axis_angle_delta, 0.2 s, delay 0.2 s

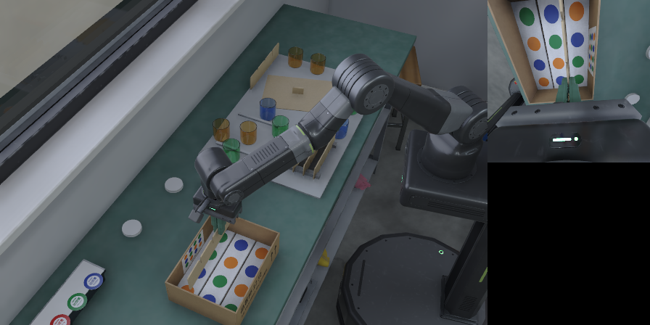R 613 421 961, 0 0 -100, 99 -17 0, 2. Base. Camera 311 1194 2066, 20 -66 -72, -96 -28 -1

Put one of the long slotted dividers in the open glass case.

position: -0.1 0.2 -3.1; gripper: 0.0
base: 0.0 0.0 0.0
